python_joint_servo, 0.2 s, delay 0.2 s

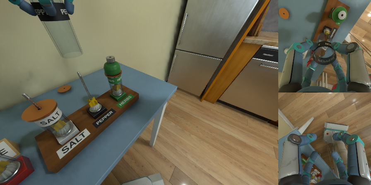R joints 77 110 -70 132 -71 85 76, 296 -413 1124, -1 0 -100, -80 59 1, 49, tips 0 -31 123, 32 0 123, 0 32 123, -32 0 123. L joints 102 44 -81 102 -73 85 6, 415 88 1132, 0 0 -100, 31 -95 1, 41, tips 0 27 123, 27 0 122, 0 -28 123, -27 0 122. Torso joints 527. Base. Head -13 42. Camera 158 -18 1128, 73 -16 -67, -22 -98 0
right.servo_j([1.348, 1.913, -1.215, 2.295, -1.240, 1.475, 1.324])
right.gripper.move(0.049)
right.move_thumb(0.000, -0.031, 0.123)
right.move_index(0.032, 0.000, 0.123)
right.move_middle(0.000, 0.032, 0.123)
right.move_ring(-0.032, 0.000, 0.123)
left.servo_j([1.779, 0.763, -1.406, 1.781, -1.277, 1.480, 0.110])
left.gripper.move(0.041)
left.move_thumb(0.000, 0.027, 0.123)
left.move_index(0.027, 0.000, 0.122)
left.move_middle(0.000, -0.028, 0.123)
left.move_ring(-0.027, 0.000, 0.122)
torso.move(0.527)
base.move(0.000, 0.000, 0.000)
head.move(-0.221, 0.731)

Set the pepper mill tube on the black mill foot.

right.gripper.move(0.050)
left.servo_j([1.770, 0.765, -1.408, 1.868, -1.288, 1.455, 0.188])
left.gripper.move(0.026)
left.move_thumb(0.000, 0.017, 0.119)
left.move_index(0.013, 0.000, 0.117)
left.move_middle(0.000, -0.013, 0.117)
left.move_ring(-0.013, 0.000, 0.118)
head.move(-0.222, 0.729)
